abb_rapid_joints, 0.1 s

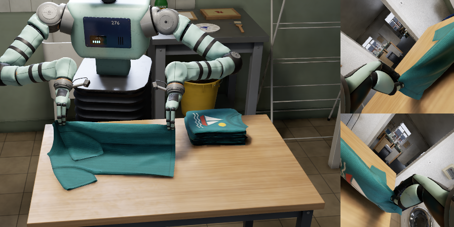R joints 50 40 -51 124 46 -112 107, 493 -99 113, 26 0 -97, 97 1 26, 0, tips 14 37 102, 17 50 105, 6 49 106. L joints 25 64 -26 127 46 -81 81, 494 275 112, 26 0 -97, -97 0 -26, 0, tips 14 -36 103, 17 -49 105, 4 -47 104. Torso joints 238. Base. Camera 2002 331 941, -89 -3 -46, -5 100 2
T_ROB_R: MoveAbsJ [49.6,40.2,-51.2,123.9,46.4,-111.9,107.0], vmax, fine, tool0;
T_ROB_R: g_MoveTo 0.2;
T_ROB_R: Set_thumb [14.2,36.8,102.0];
T_ROB_R: Set_index [17.5,49.8,105.1];
T_ROB_R: Set_middle [6.1,49.4,105.5];
T_ROB_L: MoveAbsJ [25.3,63.7,-25.7,127.4,46.5,-80.7,80.7], vmax, fine, tool0;
T_ROB_L: g_MoveTo 0.0;
T_ROB_L: Set_thumb [14.2,-35.8,102.7];
T_ROB_L: Set_index [17.3,-48.6,105.3];
T_ROB_L: Set_middle [4.2,-47.0,104.3];
Set_torso [238.3];
Set_base [0.0,0.0,0.0];

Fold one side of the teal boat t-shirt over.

T_ROB_R: MoveAbsJ [47.2,40.0,-52.8,125.3,43.7,-112.1,108.1], vmax, fine, tool0;
T_ROB_R: g_MoveTo 0.0;
T_ROB_R: Set_thumb [18.3,65.8,83.8];
T_ROB_R: Set_index [16.4,25.0,91.9];
T_ROB_R: Set_middle [4.5,36.1,98.6];
T_ROB_L: MoveAbsJ [22.0,63.7,-26.1,129.2,43.2,-79.7,81.8], vmax, fine, tool0;
T_ROB_L: Set_thumb [17.7,-67.3,82.7];
T_ROB_L: Set_index [16.3,-23.6,91.3];
T_ROB_L: Set_middle [4.1,-36.0,98.1];
